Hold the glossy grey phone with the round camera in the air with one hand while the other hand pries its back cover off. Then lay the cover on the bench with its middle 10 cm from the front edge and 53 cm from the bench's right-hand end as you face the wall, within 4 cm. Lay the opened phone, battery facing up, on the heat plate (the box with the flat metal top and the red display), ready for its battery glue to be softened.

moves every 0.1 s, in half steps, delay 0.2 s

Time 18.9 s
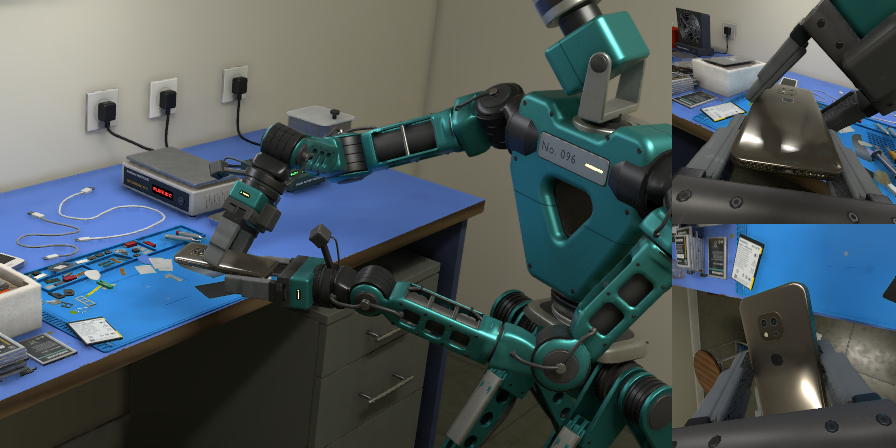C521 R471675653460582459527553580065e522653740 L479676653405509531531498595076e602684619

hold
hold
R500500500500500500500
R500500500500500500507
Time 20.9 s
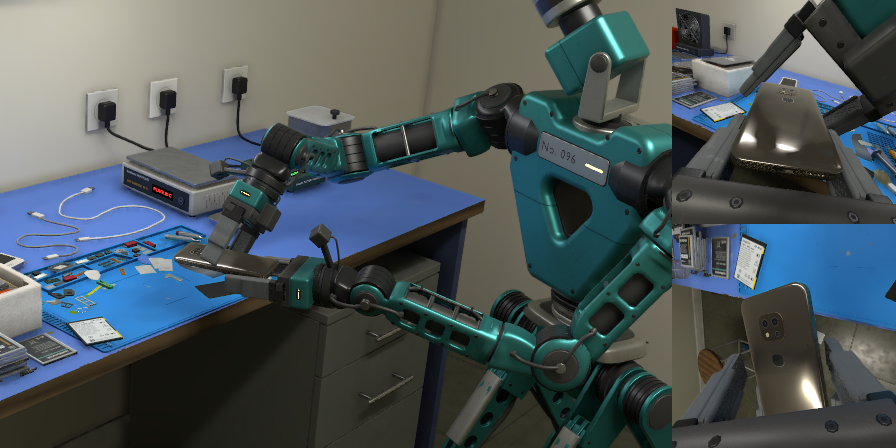C521 R471676653460582460527552581080e522653739 L479676653405509531531500595076e602684618

R498500501
hold
R500500500500500500479
hold
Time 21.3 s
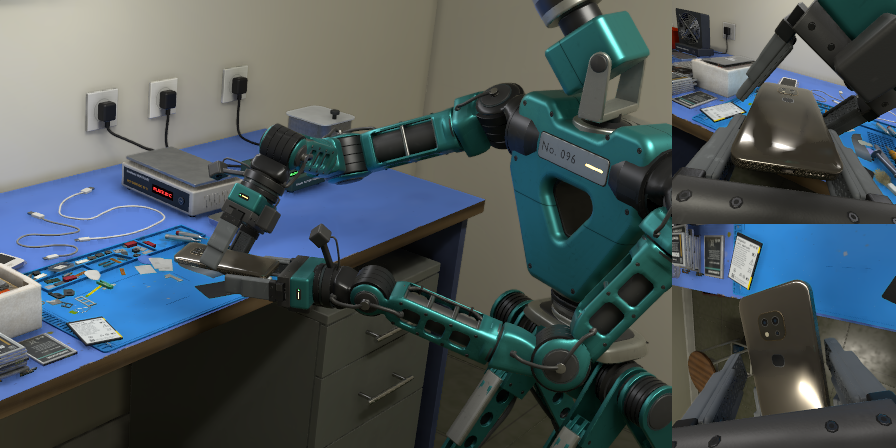C521 R471676653460583462527550582080e521653738 L479676653405509531531500595076e602684618

hold
hold
hold
hold
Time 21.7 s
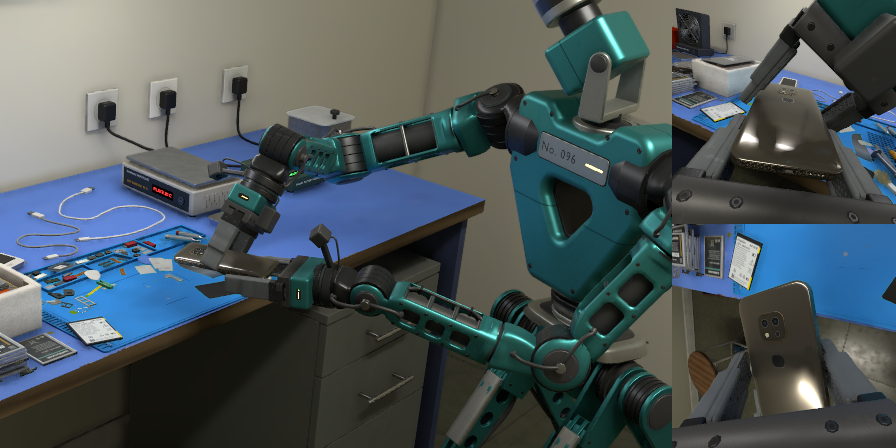C521 R471676653460584462527550582067e521653738 L479676653405509531531500595076e602684618

hold
hold
R500500500504500499515
hold
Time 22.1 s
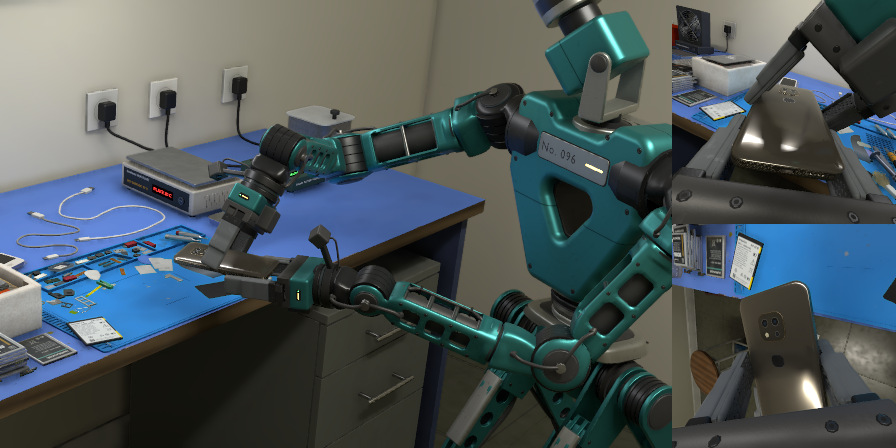C521 R471676653460583461527552581066e522653739 L479676653405509531531498595076e602684618

hold
hold
R500498500503500498500
R501496502507500496500
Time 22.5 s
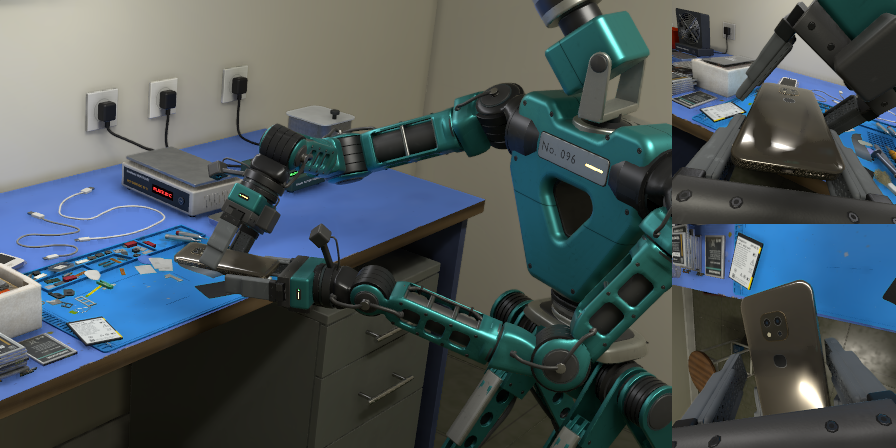C521 R471676653460583462527550582081e521653738 L479676653405509531531500595076e602684618

R501494502515500493500
R501492504521500489500
R502490506526498485500
R502486506531498485500
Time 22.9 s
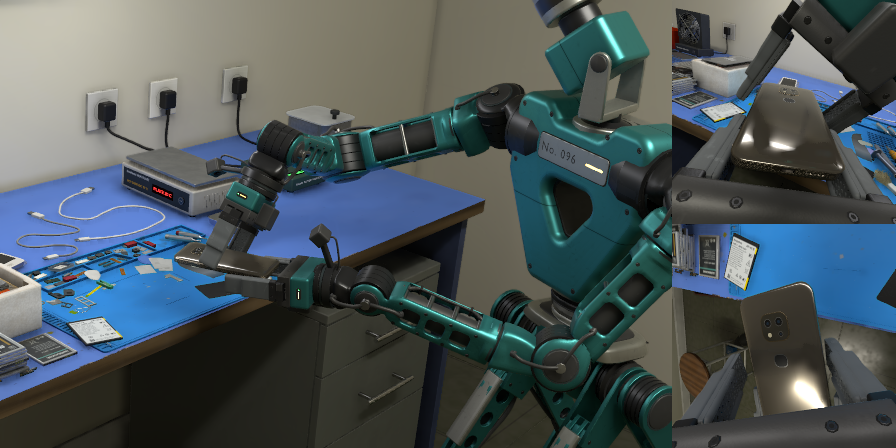C521 R471675653464588469528542586081e519650733 L479676653405509531531500595076e602684618

R502484506531498485500
R501484509531498485500
R504486507530498483500
R513486501526500481500e488460453
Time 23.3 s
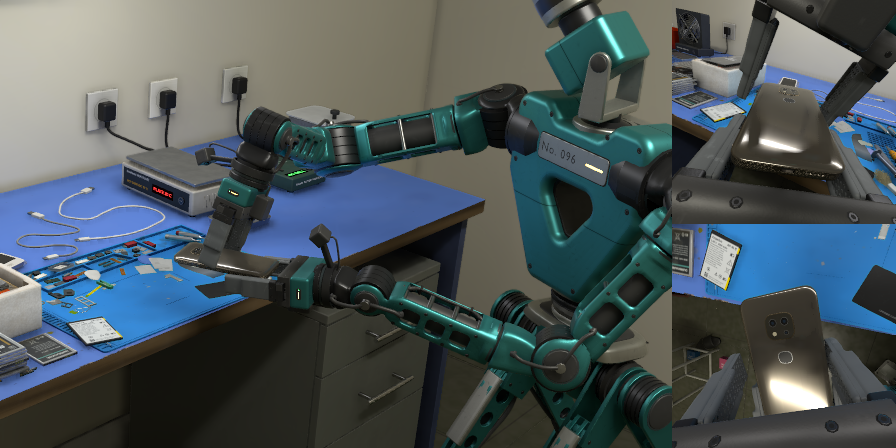C521 R471672655475596489531519593081e515643722 L479676653405509531531500595076e602684618

R526492495516500477500e492464469
R537498488504500476500e496476486
R538506485496500479500e498490497
R526510488495500484500e499496503
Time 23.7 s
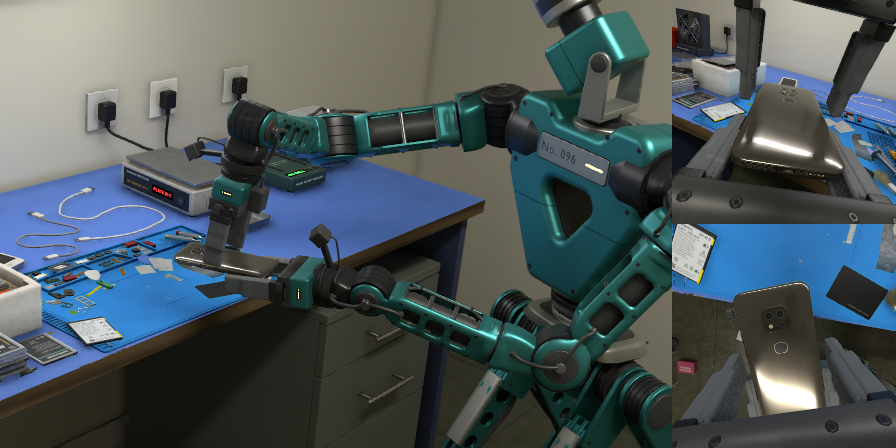C521 R476670655491600504531499595081e513636715 L479676653405509531531500595076e602684618

R513510494e499498503
R506504498498500497500
hold
hold
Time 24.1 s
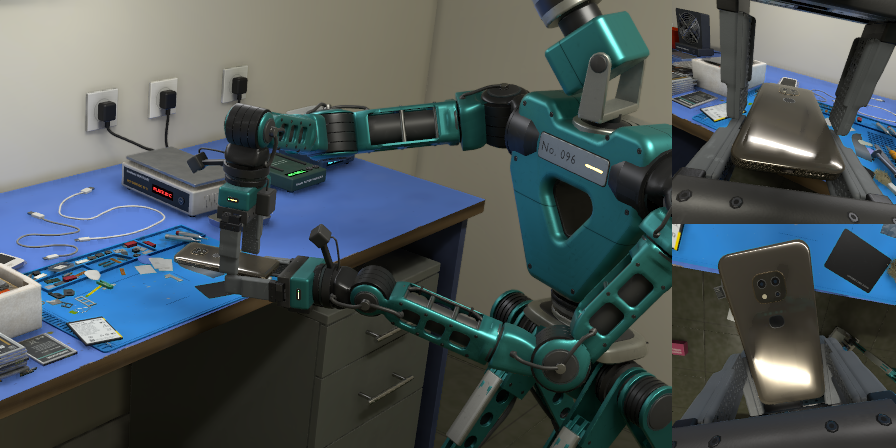C521 R481672652500600501531499595081e513635715 L479676653405509531531500595076e602684618

hold
R494500502
R489502502e499492503
Re499488506
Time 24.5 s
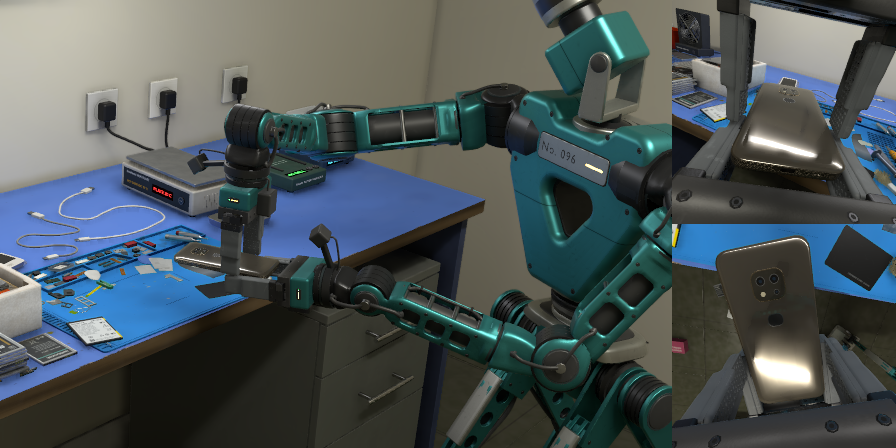C521 R480672653501600501531499595081e513635715 L479676653405509531531500595076e602684618

hold
hold
R500498500500500500490
hold
hold
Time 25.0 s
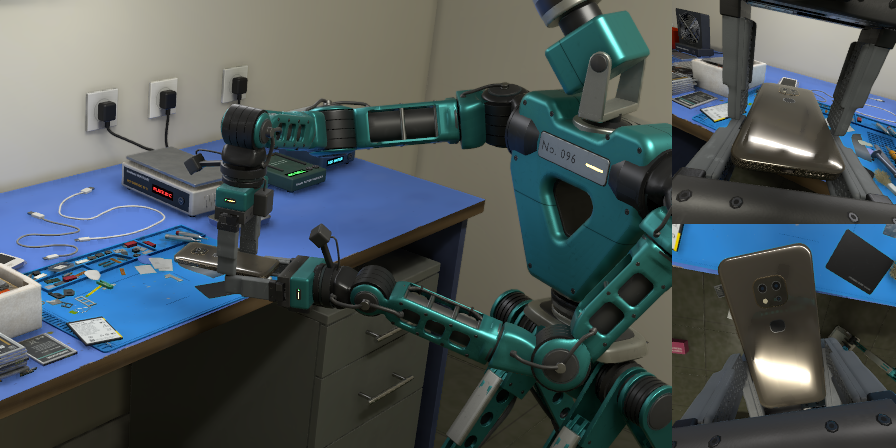C521 R479672653501600501531499595081e513634716 L479676653405509531531500595076e602684618

hold
hold
hold
R500494500
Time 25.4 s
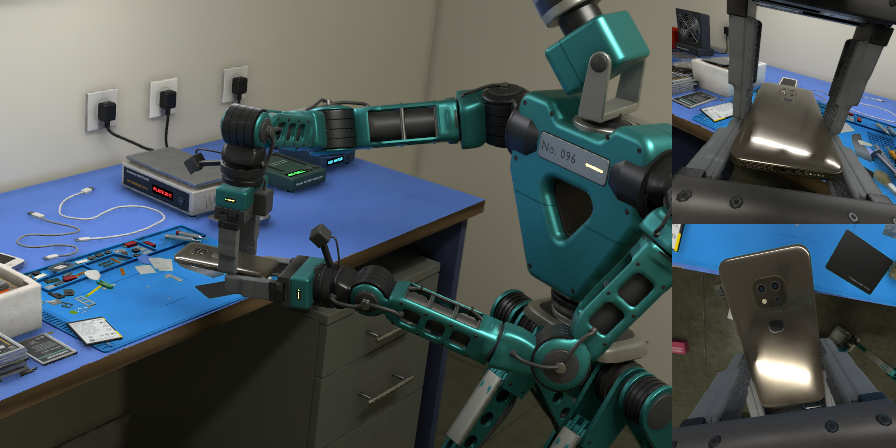C521 R479672653501600501531499595072e513634716 L479676653405509531531500595076e602684618

R500486500
R500480500e498482504
R500476500e496472505
R500468500e497472502
R501460502e497464507 L502514499499500496500
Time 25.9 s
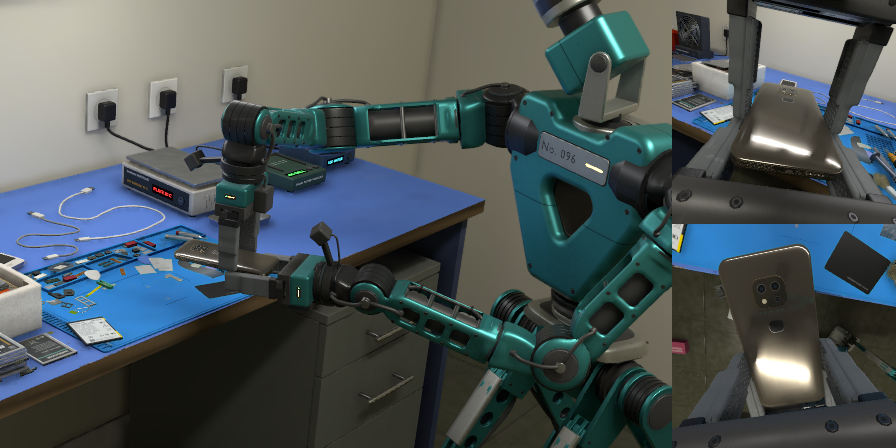C521 R479670653501600501531499595072e512631716 L479674653405507531531500595076e601684618

R504460514500498500500e496460517
R504470514e498474516
R504490507e499492506
Re499498503
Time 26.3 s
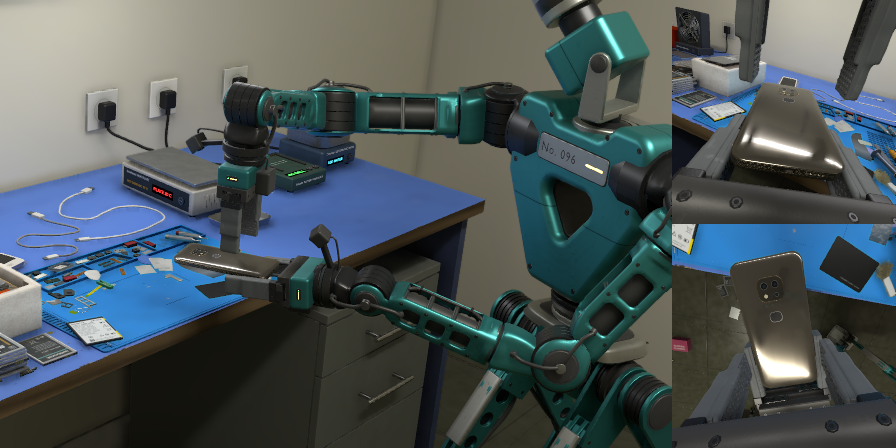C521 R480661654500600500530500595071e511624719 L479676653405509531531500595076e602684618

Le499500498
hold
hold
hold
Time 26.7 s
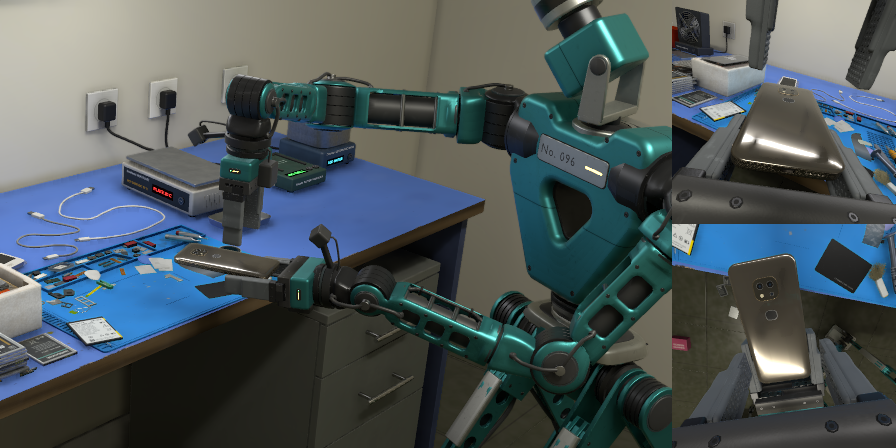C521 R480661655500600500530500595071e511623719 L479676653405509531531500595076e602684618

hold
R500500500500500500510
hold
hold
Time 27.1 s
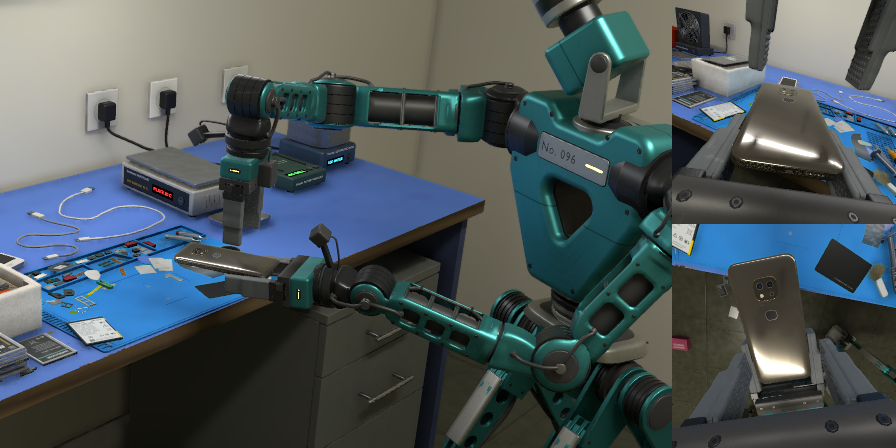C521 R480661655500600500530499595071e511623719 L479676653405509531531500595076e602684618

hold
hold
R501508497
R501522494
R500536493500502500500
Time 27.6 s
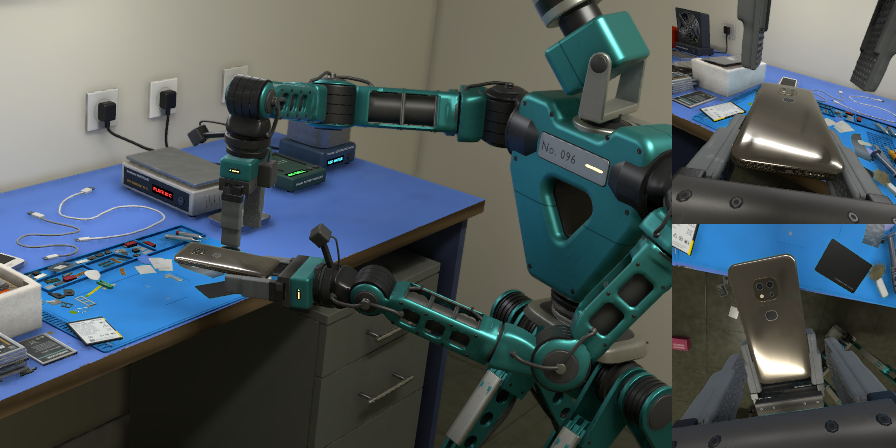C521 R480661655500600500530500595081e511623719 L479676653405509531531500595076e602684618

R501542490
R500538493
R499530496
R499516498
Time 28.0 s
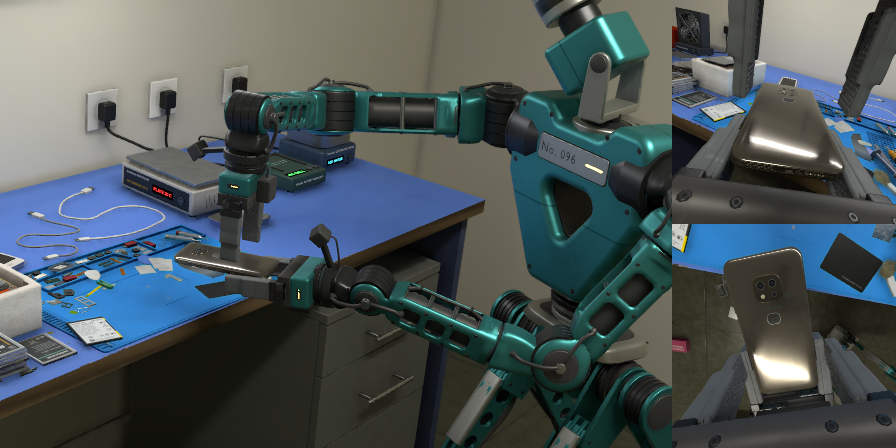C521 R480669653501600500531499595081e512627718 L479676653405509531531500595076e602684618

hold
hold
R501498502501500502490
hold
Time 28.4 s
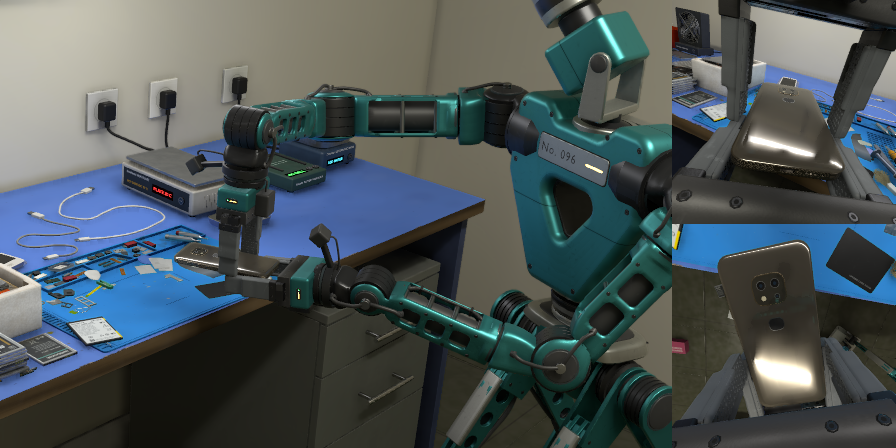C521 R480672653500600500531499595081e512628718 L479676653405509531531500595076e602684618

R500500500
hold
hold
hold
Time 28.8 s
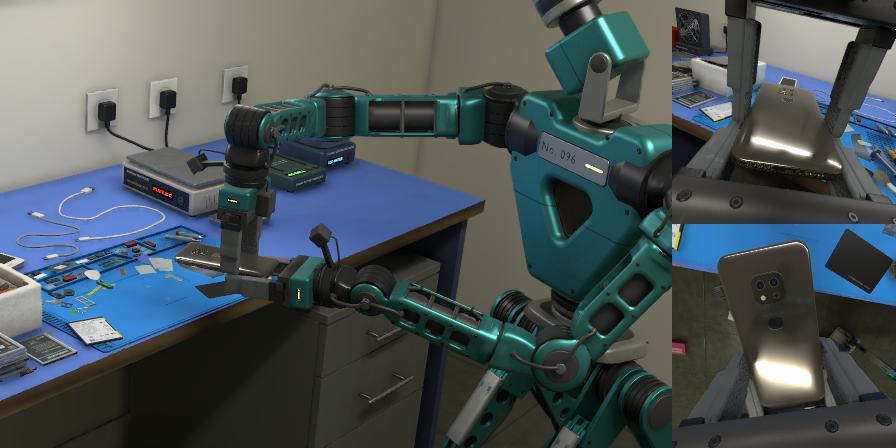C521 R480672653500600501531499595072e512628718 L479676653405509531531499595076e602684618

R500492500
R500486500
R500480500
R502476499
R502468499
